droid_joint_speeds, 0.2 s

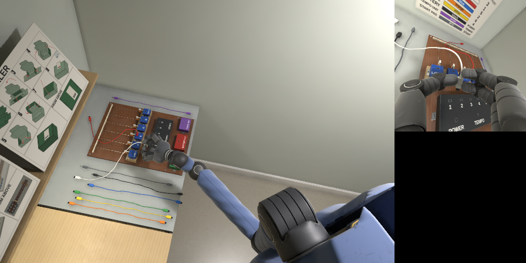R joints -15 -2 72 109 -16 -37 74, 240 -937 131, 38 -80 -46, -63 -59 50, 5, tips 0 -16 159, 15 11 160, -15 13 160. Torso joints 933. Base. Camera 505 -137 1557, -32 -45 -83, -90 42 12

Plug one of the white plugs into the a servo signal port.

[-0.03, 0.17, 0.22, -0.68, -0.56, 1.43, 0.47, 1.00, 0.000, 0.000, 0.000, 0.000, 0.000, 0.000, 0.000, 0.000, 0.000, 0.000, 0.000, 0.000, 0.00]
